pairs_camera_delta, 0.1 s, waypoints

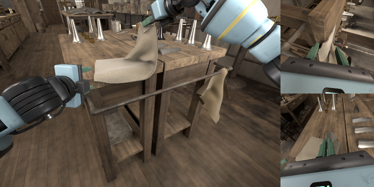R 24 -279 528, -60 1 80, 73 -40 56, 4. L -177 -51 453, 12 -30 95, 5 -95 -31, 54. Camera 1079, 0 -83 -55

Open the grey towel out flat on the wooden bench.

R: position x=+1 y=+1 z=+0 rotation rx=-0.5 ry=-0.1 rz=-0.1 grip=-1 | L: position x=-1 y=+14 z=+4 rotation rx=+0.7 ry=+0.1 rz=+0.0
